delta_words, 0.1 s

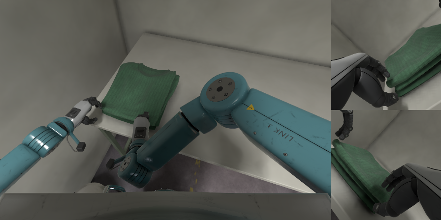R -83 538 266, 2 89 46, 3 -47 88, 41, tips 15 19 125, 21 75 126, 4 75 126. L -283 538 333, 12 89 45, -23 47 -85, 40, tips 15 -19 124, 21 -75 125, 4 -75 125. Base. Head 0 57. Camera 1423, 0 84 54, 100 0 0

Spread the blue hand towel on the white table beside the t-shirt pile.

R right 1 up 22 near 3 tipnear 4 cw 1 open 2t500499500i500502500m500501500 L up 23 near 2 tipnear 4 tipleft 1 open 4t501503500i500498500m500499500 B500500500
